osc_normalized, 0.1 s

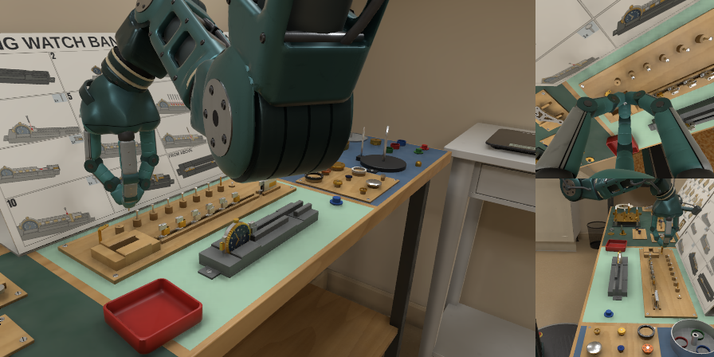R 412 -260 67, 0 0 -100, -98 -19 0, 0, tips 0 -7 152, 7 4 152, -8 4 152. Base. Camera 88 206 295, 25 -90 -35, -96 -28 3

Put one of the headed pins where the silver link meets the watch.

[-0.128, -0.020, 0.014, -0.001, -0.002, -0.025, 1.00, 0.000, 0.000, 0.000, 0.000, 0.000, 0.000, 0.000, 0.000, 0.000, 0.000, 0.000, 0.000]
